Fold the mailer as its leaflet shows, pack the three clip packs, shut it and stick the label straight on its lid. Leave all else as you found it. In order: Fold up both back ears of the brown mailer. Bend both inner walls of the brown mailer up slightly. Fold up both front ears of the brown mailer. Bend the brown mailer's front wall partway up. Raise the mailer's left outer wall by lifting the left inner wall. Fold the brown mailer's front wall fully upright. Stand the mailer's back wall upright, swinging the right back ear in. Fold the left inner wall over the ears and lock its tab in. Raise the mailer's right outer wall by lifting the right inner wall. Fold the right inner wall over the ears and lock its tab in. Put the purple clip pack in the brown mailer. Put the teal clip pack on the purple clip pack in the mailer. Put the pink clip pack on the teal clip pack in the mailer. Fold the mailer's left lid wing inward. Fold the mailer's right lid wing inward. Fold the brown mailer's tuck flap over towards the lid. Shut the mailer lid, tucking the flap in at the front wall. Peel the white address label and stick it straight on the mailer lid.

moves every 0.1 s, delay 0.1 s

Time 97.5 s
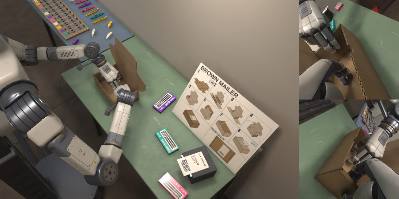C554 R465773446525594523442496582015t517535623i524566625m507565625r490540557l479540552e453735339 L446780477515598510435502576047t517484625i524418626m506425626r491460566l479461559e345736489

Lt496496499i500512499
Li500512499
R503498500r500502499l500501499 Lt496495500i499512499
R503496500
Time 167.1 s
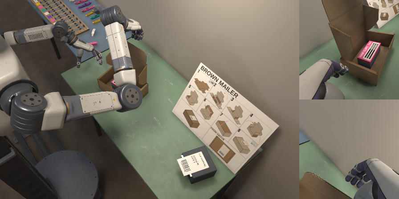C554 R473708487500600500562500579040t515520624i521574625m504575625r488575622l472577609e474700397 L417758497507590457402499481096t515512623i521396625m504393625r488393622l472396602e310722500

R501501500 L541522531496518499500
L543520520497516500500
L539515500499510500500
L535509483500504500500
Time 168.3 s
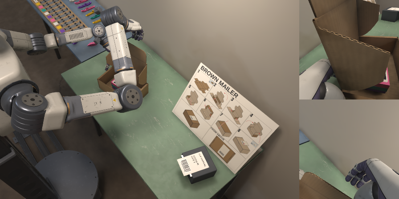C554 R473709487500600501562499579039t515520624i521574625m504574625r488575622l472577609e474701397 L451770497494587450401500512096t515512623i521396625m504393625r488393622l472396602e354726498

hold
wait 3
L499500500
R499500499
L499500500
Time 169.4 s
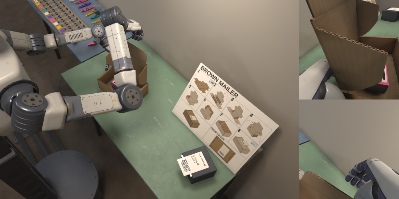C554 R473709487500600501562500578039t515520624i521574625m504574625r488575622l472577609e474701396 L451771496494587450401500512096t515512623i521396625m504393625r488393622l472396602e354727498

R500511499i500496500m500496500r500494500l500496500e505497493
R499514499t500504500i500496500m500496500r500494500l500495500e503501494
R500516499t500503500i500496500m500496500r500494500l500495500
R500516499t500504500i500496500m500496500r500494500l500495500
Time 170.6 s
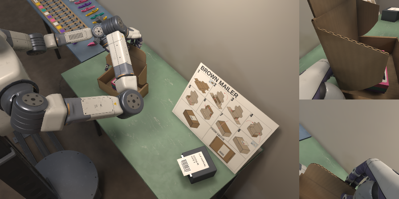C554 R473719487500600501562500578009t515534624i521559625m504559625r487553622l472557610e475704392 L451771496494587450401500512096t515512623i521396625m504393625r488393622l472396602e354726498

Rt500505500i500495500m500496500
Rt500500499i500495500m500496500
Rt500499500i500495500m500496500
Rt500505499i500498499m500500499l500498500
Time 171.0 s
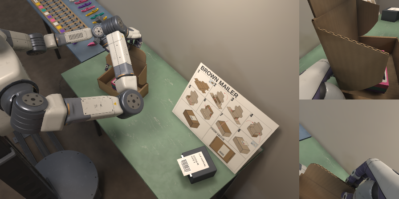C554 R473719487500600501562500579002t515536625i521554626m504554625r487552622l473553610e475704392 L451771496494587450401500512096t515512623i521396625m504393625r488393622l472396602e354726498

Rt501516496i499495497m500499499r500498499
R498500498504500496500t503525491i499491495m500497498r501497499
R497500496509500492500t503526489i499488494m500495498r501495498l500498499
R496501493514500489500i499486494l501497499
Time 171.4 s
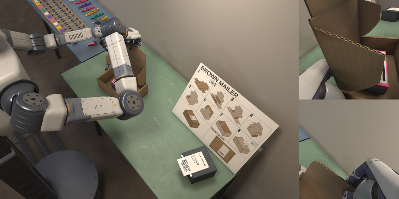C554 R473719486504600505562494579000t515540624i521553625m504553624r487552622l472552610e475704391 L451771496494586450401500512096t515512623i521396625m504393625r488393622l472396602e354726498

R494501492518501486500m501495498
R492502490520501484500i499485494
R491504489520500484500 Li501498499
R491506489520500484500e493521467
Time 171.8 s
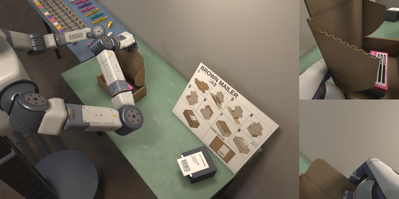C554 R470720484525592531557461572000t515540624i519553625m505552624r488551622l472552610e475712380 L451771496494586450401500511096t515512623i521395625m504393625r488393622l472396602e354726498

R492508489521501484500e490522468
R494510490521501484500
R494513490521501484500 L500500500i501498499
R495515491521501484500
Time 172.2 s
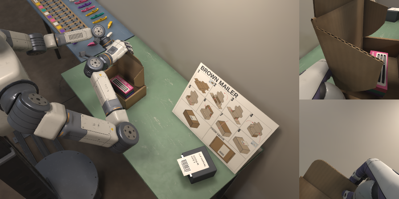C554 R467721480544570556543429555000t515540624i518553625m505552624r488551622l472553610e471721367 L451770496494587450401500511096t515512623i521395624m504393625r488393622l472396602e354727498

R496517492520501485500e480519478
R498519493520501485500e482515485 Li501497499
R500521495521501484500t502522490i501484493l501496498e484513493
R500523497521500484500e487512502
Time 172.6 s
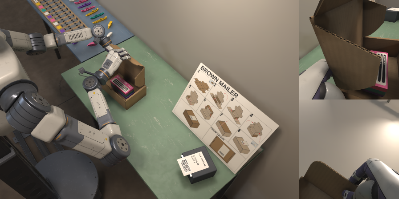C554 R465724477558538572523408530000t515540624i518553625m505553624r487552622l472553610e463729357 L451770496494587450401500511096t515512623i521394624m504393625r488393622l472396602e354726498

R501523499519500486500e489509510
R502520500516500489500 Li499500500
R502515501512500492500 Li499501500
R502509501507500496500t503523490m500495497l500498500
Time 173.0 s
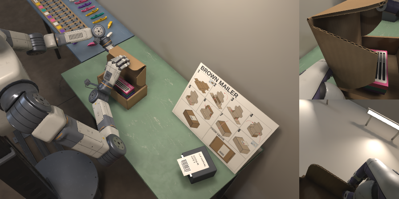C554 R464731476562506578503400505000t514539624i517552625m505552624r487552622l472552609e459733359 L451771496494586450401500512096t515512623i521393624m504393625r488393622l472396602e354726498

R502505501
hold
hold
R502502501t502515495i503491496m500497499r500497499
R501501500t500503500i501499500m500499500r500499500l500499500
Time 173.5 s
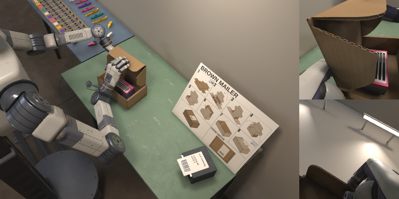C554 R464731476562501579500400501000t514539624i517551625m504552624r487552622l472551610e458734362 L451770496494586450401500512096t515512623i521394624m504393625r488393622l472396602e354726498

R501498499t500498500i499502500m500502500r500502500l500502500
R499495498499500502500t500497500i497504500m500504500r500504500l499503500
R494490491493501507500t500493499i498509500m500508500r500509500l500508500
R489484483486501512500t501480499i499524501m500519501r500524500l501526499
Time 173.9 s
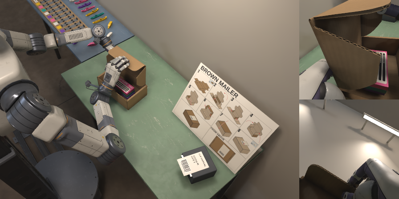C554 R464730476562503579501400502002t514537625i517554625m504554624r487554622l472554610e458734360 L451770496494586450401500512096t515512623i521394624m504393625r488393622l472396602e354726498

R488478481481500516500t501480500i501518501m500516501r501518500l504532497e503497471
R489476485479500517500i503515500m500516501r501511499l504526496e505495482
R494475493478500518500i503507499m500508500r500507499l501507499e509493499
R500476501477500518500e514490516
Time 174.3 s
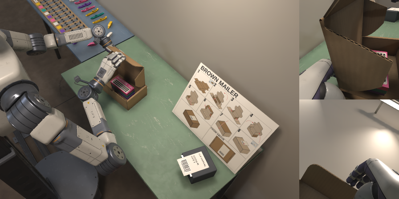C554 R459723468558536573523407528041t515517624i517574626m504573625r488574622l474585608e459732350 L451770496494587450401500512096t515512623i521394624m504393625r488393622l472396602e354726498

R504477507477500518500i502502500l500495502e518487530
R505478509477499518500l499497501e519482540
R506480512477499519500e518479547
R507483518477500518500i501500500l499499500e514476553
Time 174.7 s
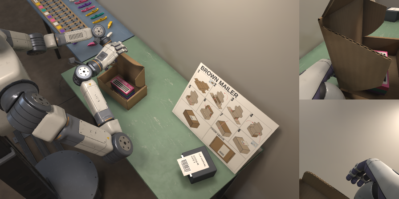C554 R460715469546568558543426553048t515515624i520578625m504578625r487579621l474582609e466727361 L451771496494587450401500512096t515512623i521394624m504393625r488393622l472396602e354726498

R509490529478500517500e508475557
R510497537480500516500
R509500535484500513500
R507501526490499509500e502479529
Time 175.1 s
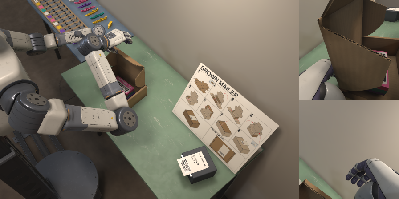C554 R462710478525592531557460572048t515515624i521578625m504578625r487579621l473581609e470716385 L451770496494587450401500512096t515512623i521394624m504393625r488393622l472396602e354726498

R504501513495500505500e504486513
hold
hold
hold
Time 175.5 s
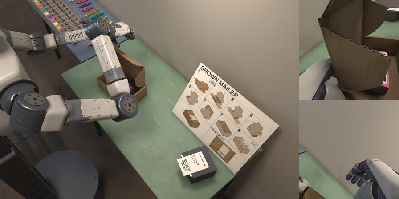C554 R464710487514598517561478576048t515515624i521578625m504578625r487579621l473581609e470711393 L451771496494587450401500512096t515512623i521394624m504393625r488393622l472396602e354726498

hold
R502506501500502500500 L501500499500504500500
R503513501499504500500 L502500498500507500500
R501517499499505500500 L502500499500506500500
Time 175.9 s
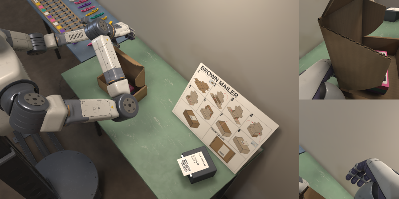C554 R465711487514597517562478576048t515515624i521578625m504578625r487579621l473581609e470711393 L451771496493587450401500514096t515512623i521394624m504393625r488393622l472396602e355726498

R497519495500505500500
R489516488501503500500 L500500500
R484512483502501499500
R482512481502500498500
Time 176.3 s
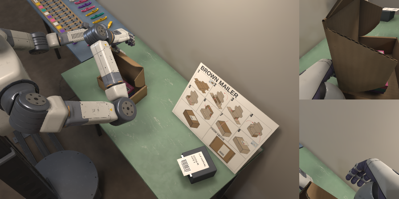C554 R464718485515598516566478572048t515515624i521578625m504578625r487579621l473581609e468716390 L452771496490586451402500519096t515512623i521394624m504393625r488393622l472396602e357725498

R482515481502500498500
R482519481502500497500e497513480
R482522481503500497500t500498500e497513478 L500500500
R483523481504500496500
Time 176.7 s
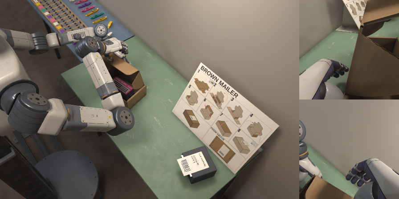C554 R455725476519596520565473571046t515517624i521578625m504578625r487579621l473581609e466721383 L452770496490587451402500519096t515512623i521394624m504393625r488393622l472396602e357725498

R484525482505500495500
R488526487507500493500t501497500
R492527493509500492500
R498526499507499493500t501497501
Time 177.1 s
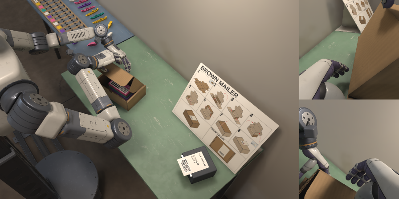C554 R449734469526593528563462568047t514516624i521578625m504578625r487579621l473581609e463728372 L452770496490587451402500519096t515512623i521394624m504393625r488393622l472396602e357725498

R503525503504499496500
R507521507
R509519509t501500500e500500500
R509517509500501500500t501502500e501499502
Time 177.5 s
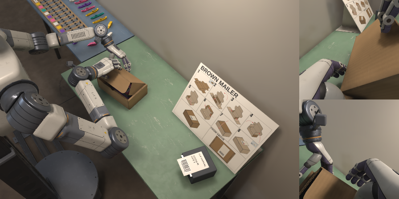C554 R449744470531589534560454565051t515512625i521578625m504578625r487579621l473581609e461731366 L452770496490587451402500519096t515512623i520393624m504393625r488393622l472396602e357725498

R508517508t501503500 Li501501501
R506517506t501504500
R503516503501500499500 Li502502501
R502515501t501505500 Li502503501
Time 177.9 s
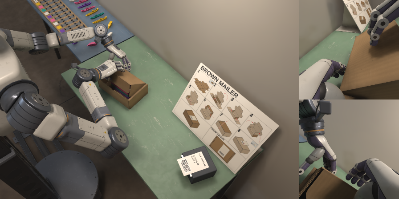C554 R452751472531589534560454565051t515512625i521578625m504578625r487579621l473581609e460731366 L452770496491587451402500519096t515512623i520392623m504393625r488393622l472396602e357725498

R501515500501500499500t500502500i500499500r500496500l500496500 Li502503501
R499512499501500499500t500505500i500497500m500498500r500494500l500494500 Li502503501
R498509497501500499500t500507499i500495499m500497499
R495504494t500508499r500499500l500497500 Li502503501
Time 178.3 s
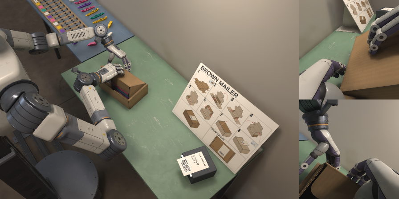C554 R451756472532588535560452564050t515513625i521578625m504579625r487577622l473577609e459733364 L452770496491587451402500519096t515512623i520393624m504393625r488393622l472396602e357725498

R493500491i500496500m500497500 Li502503501
R492498490498500502500
R492498491495500504500t500505499i500497500m500498500e502498500 Li499499500
R494501494491500508500t500503500e504497506
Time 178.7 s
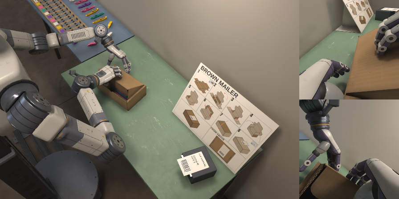C554 R449756469532588535560453565048t515515624i521578625m504579625r487577622l472575609e458734362 L452771496490586451402500519096t515512623i523396625m504393625r488393622l472396602e357725498

R497504497488500511500t500501500i500498500r500499500e504497510
R498506499486500513500m500498500e503497512 Li499500500
R499507499486500514500e503495514
R500507500486500514500t501509499i500496499m500496499r500499500
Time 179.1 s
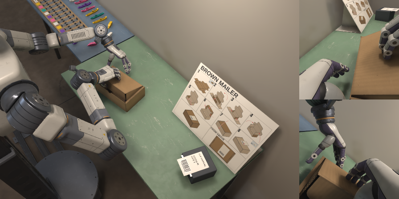C554 R447757466521595523564469570052t515513625i521579625m504580625r487577622l472575609e459732365 L452770496490587451402500519096t515512623i521395624m504393625r488393622l472396602e357725498

R501508501485500513500
R502508502485500513500t501512499i500495499m500494500r500499500
R502509502486500514500t501514499r500498500
R502509502488500512500t501516499i500493500
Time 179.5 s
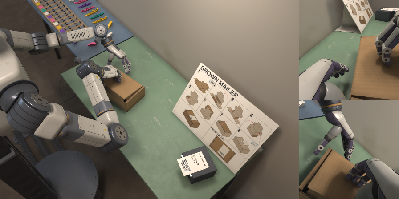C554 R446759466503600503568496574056t515509624i521579625m504581625r487576622l472575609e460730372 L452770496490587451402500519096t515512623i521395624m504393625r488393622l472396602e357725498

R501505502491500508500i500499500m500498500r500502500l500506500
R500502500495500504500t499494501i500505501m500502501r500504500
Rm501503501
R500502500i500506501m501503501
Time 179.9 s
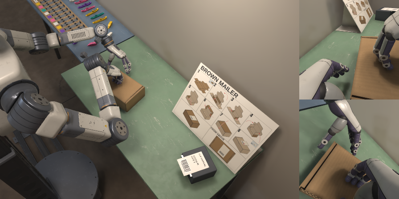C554 R446761466489599488567517573037t516523624i521574625m504576625r487577622l472579609e460729376 L452770496490587451402500519096t515512623i521395624m504393625r488393622l472396602e357725498

Ri500506500m501503500
hold
Ri499507501
Ri499507501m500503501 L501501501
Ri500508501
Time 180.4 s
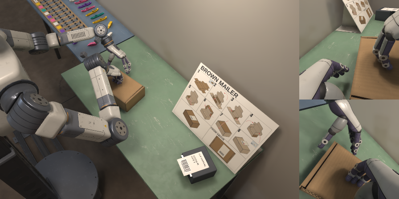C554 R445761465488599487567517573046t515516625i521575625m505579625r487578622l472580609e460729376 L452770496490587451402500519096t515512623i521395624m504393625r488393622l472396602e357725498

Rm499502501
Ri500509501 L501501501
Rm499501501
hold
R502501500i501509500 L499500502500499500500
R504495499501500499500 L494497508500497500500
R505488498502499499500 L487493514500496500500
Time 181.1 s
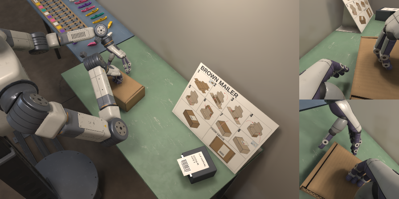C554 R445761465488599488566517573048t515516625i521579626m504580626r487578622l472580609e460729376 L452770496491587451402500519096t515512623i521395624m504393625r488393622l472396602e357725498

R504483497502498498500i500498500m500499500 L479486518
R503483495502498498500i500494500m500499499 L474482521500499500500
R506484493503497497500i500494500 L472479523
R508486492504496496500i500496500 L473481520
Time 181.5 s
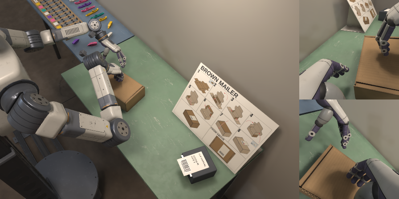C554 R447755464491599490565513575050t515516625i521582626m504579626r487578622l472580609e462728375 L444765504493587451401500515096t515512623i521395624m504393625r488393622l472396602e348724502

R509487492505496496500e511493485 L479485516
R508489493505496496500 L486491511
R505494496 L494495505
hold
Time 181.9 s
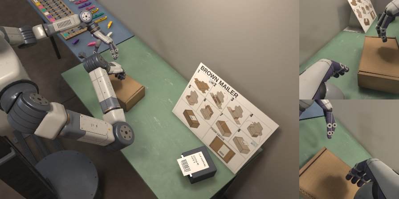C554 R451749461497600497561504579048t515516625i521578626m504579625r487578622l472580609e467725369 L434758511493587451401500514096t515512623i521395624m504393625r488393622l472396602e341722506

hold
L500501501
hold
Rt500499500
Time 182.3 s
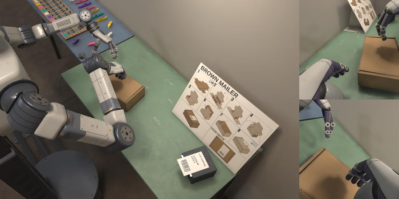C554 R451749461498600497561503579048t515516625i521578626m504579625r487578622l472580609e467725368 L434758511493587451401500514096t515512623i521395624m504393625r488393622l472396602e341721506

Rt500495501i500506501m501502501r500498499
Rt500487501i501514501m501510501r501483492l502490499
Rt500478499i502523499m502520501r502467474l505471490
Rt501478498i502521498m502523500r502467456l506461469
Rm502518499r503480458l504470455
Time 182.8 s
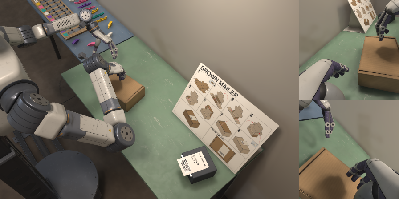C554 R451749461498600497561504579064t514507626i522588627m504585626r488567617l474574609e467725368 L434758511493587451401500515096t515512623i521395624m504393625r488393622l472396602e341721506

Rl502489465
Rt500498499m500503499l501499481
Rr500500494
Rt500502501i500498501m500499500l500500497 Lt500499500i500501500m500501500r500501500l500501500
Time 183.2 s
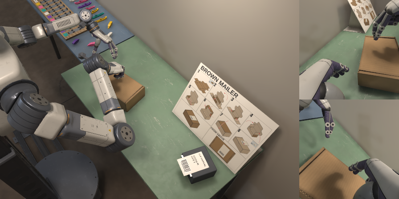C554 R451749461498600497561504579096t516489623i523606624m507606625r490540571l479539563e467725368 L434758511493587451401500515096t515512623i521395624m504393625r488393622l472396602e341721506

R504498496501500500500t500517501i500485501m500488500 L498499498502500500500t500489501i500512501m500512500r500512500l500509505
R511495490502499500500i500486501 L494496495504500500500t500485501i500514501r500512500
R520492482504498499500i500489500m500488500 L491494492506499499500t500485501i500513500m500512500r500512500
R527489476505497499500t500511500i500491500m500488500 L490493491507499499500t500487500i500511500m500512500r500512500l501510503
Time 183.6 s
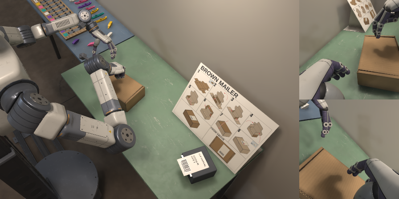C554 R453748460498600498560503580085t515498625i523596626m506600625r490540566l478539560e468724365 L433758511493588452401500514089t515506624i521402626m504400625r488400622l472400605e338721506

R532488472506497500500t499515500i500489500m500488500 L488491490508499499500t500487500i500512500m500512500r500512500l501511502e478496504
R536487470507497499500t500516500i500490500m500488500 L486490487510499499500t500488500i500512500m500512500r500512500l500512501
R537485469508496499500t500512500i500490500m500488500 L484489486511499498500t500490500i500510500m500512500r500512500l500510500
R538484467508496499500t500507500i500488500m500488500e507468443 L483488485511499498500t500496500i500502500m500501500r500506500l500505500
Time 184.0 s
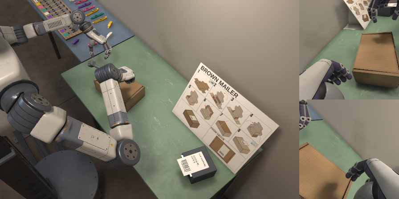C554 R467742448499600508557494582050t515517624i523581626m506583625r490540566l478539560e473719346 L428754506495593465401499513053t515487624i521420625m504417625r488417622l473416610e329720507

R538485467507496499500t500501500i500495500m500493500 L483488485511499499500t501486498i500507499m500503499r500505500l500504500
R538486468507496499500t500502500i500494500m500495500 L483489486512499499500t500498500i500503500m500502500
R536487471507497500500t500503499i500497499m500498499 L486491487510499499500t501488498i500509499m500507499
R533487473507497500500t501512497i500492498m500494498r500500498l501500498 L488492489508499499500t500505501i500498501m500503501
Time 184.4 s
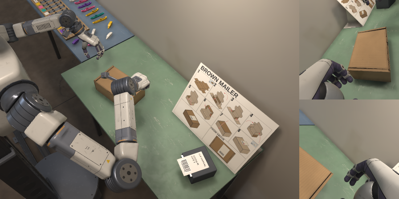C554 R484736434500598519551484584034t515523624i523572626m506572625r490540566l478539560e475704322 L420749501497598482401499511036t515476624i521428625m504423625r488425622l473423609e318717507

R528489477505498499500t500503499i500497499m500497499r500500499l501500500 L490493492507499499500i500497500m500501500
R521492482504498499500t501508498i500495499m500495499r500501498l500500498 L491494493506500499500
R513495490503499500500t499494502i500503501m500502501r500500501l500500501 L494497495504500500500
R506498496 L498499498
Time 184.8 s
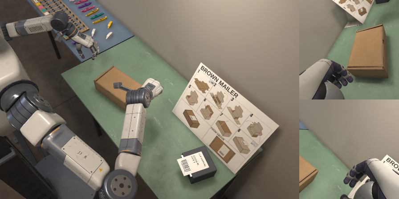C554 R496731424500596527548477585021t516530623i523566624m506567624r490540565l479539559e473691309 L416746497499600493400500509039t515479625i521426625m504426625r488425622l473423609e312715507

L500500500500500500500
hold
hold
hold
